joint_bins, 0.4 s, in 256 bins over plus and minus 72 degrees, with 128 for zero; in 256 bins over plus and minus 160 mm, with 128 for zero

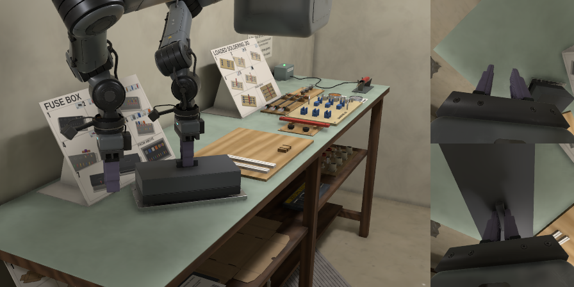R joints 72 2 -120 105 -65 -25 -24, 251 6 101, 0 0 -100, 59 -81 0, 14. L joints 76 67 -114 123 -61 -24 -3, 301 320 151, 0 0 -100, 59 -81 0, 36. Torso joints 631. Base. Camera -314 1338 649, 32 -89 -33, -94 -34 1

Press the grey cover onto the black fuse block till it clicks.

127 128 127 127 129 127 127 1 128 128 128 128 128 128 128 98 128 128 128 128
